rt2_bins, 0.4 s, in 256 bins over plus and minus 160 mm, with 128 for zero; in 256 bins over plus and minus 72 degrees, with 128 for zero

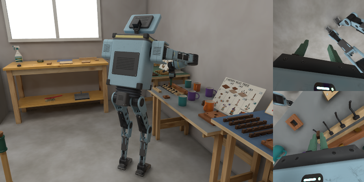R 442 -224 123, 1 1 -100, 94 35 1, 11. L 257 170 147, 0 0 -100, -86 -51 0, 66. Base. Camera -1642 -868 706, 85 43 -29, 45 -89 0

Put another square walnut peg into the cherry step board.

0 114 97 133 128 128 120 255 128 128 128 128 128 128 102 128 128 128
